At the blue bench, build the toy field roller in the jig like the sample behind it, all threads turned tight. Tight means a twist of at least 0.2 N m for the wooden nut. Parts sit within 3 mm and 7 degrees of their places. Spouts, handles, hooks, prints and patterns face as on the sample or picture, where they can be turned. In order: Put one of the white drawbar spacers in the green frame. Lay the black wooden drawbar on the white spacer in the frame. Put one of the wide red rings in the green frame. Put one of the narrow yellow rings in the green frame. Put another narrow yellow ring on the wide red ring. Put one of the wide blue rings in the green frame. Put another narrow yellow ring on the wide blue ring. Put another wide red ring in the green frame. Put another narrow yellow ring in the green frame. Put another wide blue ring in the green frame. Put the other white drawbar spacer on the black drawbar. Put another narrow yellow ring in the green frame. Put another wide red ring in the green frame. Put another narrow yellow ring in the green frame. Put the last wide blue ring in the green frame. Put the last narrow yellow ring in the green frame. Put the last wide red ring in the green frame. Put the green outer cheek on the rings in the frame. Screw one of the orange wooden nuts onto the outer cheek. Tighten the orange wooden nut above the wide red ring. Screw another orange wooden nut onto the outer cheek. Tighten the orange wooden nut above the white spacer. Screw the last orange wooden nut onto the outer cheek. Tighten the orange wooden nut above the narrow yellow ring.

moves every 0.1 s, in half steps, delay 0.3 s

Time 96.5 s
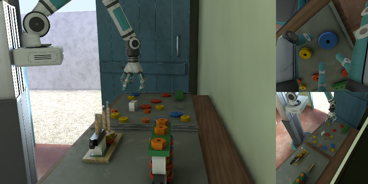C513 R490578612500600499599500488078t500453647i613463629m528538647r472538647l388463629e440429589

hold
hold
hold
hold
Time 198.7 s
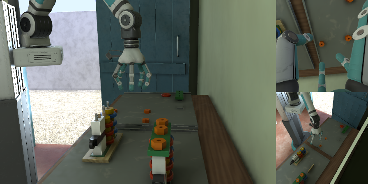C513 R495553505500600500593500537078t500453647i610464631m527538646r472538646l389464631e430419538

R538520597502470499500i503499497
R538522597502470499500
R539522599502470499500
R539522599502470499500
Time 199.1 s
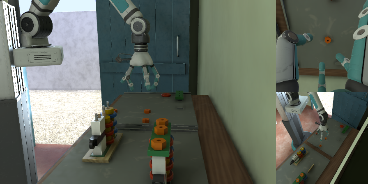C513 R503557525500600499583501555078t500453647i611464631m527538646r472538646l389464631e435421545

R538520597500470500500
R538520597500472500500
R539522599502470499500
R538522597502470499500
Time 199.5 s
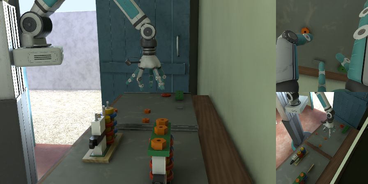C513 R513563550500600500566501575078t500453647i611464631m528538646r472538646l389464631e444428557

R538522597502470499500
R538522597502470499500
R538522597502470499500
R538520597502470499500
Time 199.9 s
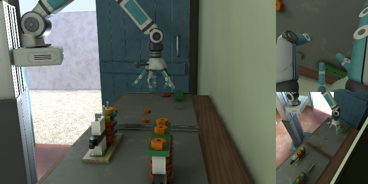C513 R521568569499600499550501587078t500453647i611464631m528538646r472538646l389464631e449433565

R537522592502472499500
R535522585501474497500
R524524560501480497500
R513524535502490499500
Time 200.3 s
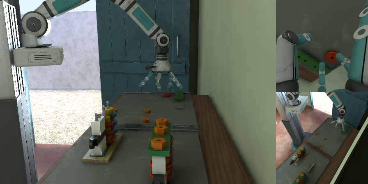C513 R530573591499600500528500596078t500453647i611464631m528538646r472538646l389464631e454444576

R503514512502496499500
R500502500
R498498497500500500500
hold
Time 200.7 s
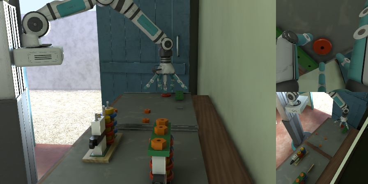C513 R536579606500600500513500599078t500453647i611464631m528538646r472538646l389464631e458454584

hold
hold
hold
R500498496
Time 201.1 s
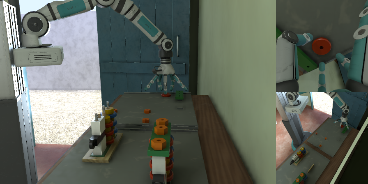C513 R536580606500600500513500599078t500453647i611464631m528538646r472538646l389464631e458454584

R498498494
hold
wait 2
R500512500t500503500i501499499m498497500r502498500l499499499
R502526499t500507500m496494500r504495500
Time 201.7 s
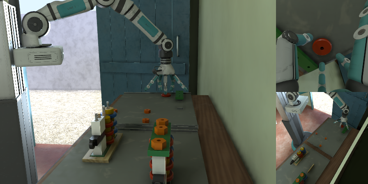C513 R536580605500600500513500599078t500453647i611464631m528538646r472538646l389464631e458454584

R499526498t500510500m494492500r506492500
R499516498t500511500i501500499m494491500r507491500l499500499
R499508498t500507500m494492500r506491500
Rt500503499m498497499r501498499
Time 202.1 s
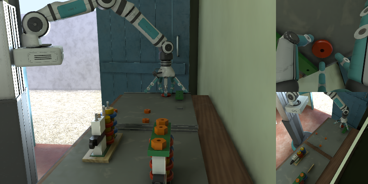C513 R536584605500600500513500599070t500458647i612463630m525534647r474535646l388463630e459457584

Rt500506498i498501502m495495498r503496498l502501502
Rt500509496i495502504m495493497r504495497l505502504
Rt500508497i493502506r504495498l507502506
R498496497i493502505l507502505
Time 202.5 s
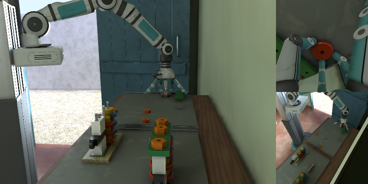C513 R536585606500600500513500599054t500465646i611464631m521529646r479528646l389464631e459458584

R497478495i496501503l505501503
R496460490500502500500i497501502l504501503
R486448464500510500500i495502503l506502504
R473450434500518500500
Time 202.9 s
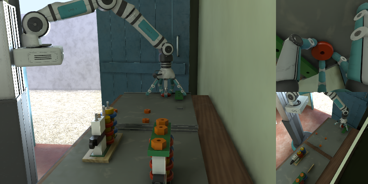C513 R536584605500600500513500599052t500467645i602467638m521528646r480528646l398467638e459457584

R464460414500524500500i496501502l502501502
R462472403500528500500i495501503l502501501
R463476400500528500500
R460476400500526500500i496502502l501500500
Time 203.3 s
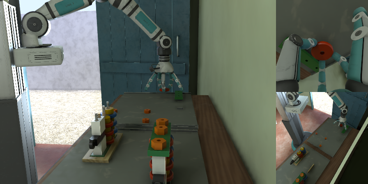C513 R532574596500600500523500597052t500467645i597469641m521528646r480528646l403468642e456448580

R458476401500528500500i498501501m495494498l502501501
R461476401499528503500
R461476401499528503500i498501501l504501502
R461476401500526500500
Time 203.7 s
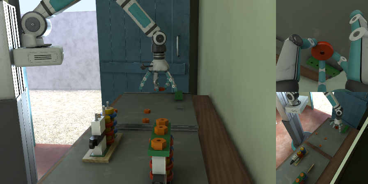C513 R523569571501600500545499589052t500467645i592470644m521528646r480528646l405469642e449434566

R459476403500526500500
R461478401498528501500l502501501
R461478401498528501500
R459476403498528501500
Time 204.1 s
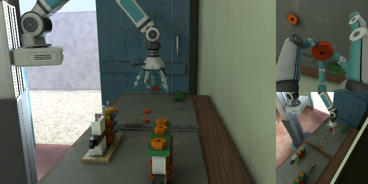C513 R515564552500600501561499579052t500467645i591471645m520528646r480528646l408470644e445429558

R461476404500528500500
R461478404500528500500
R461476401498526501500
R461476401498526501500
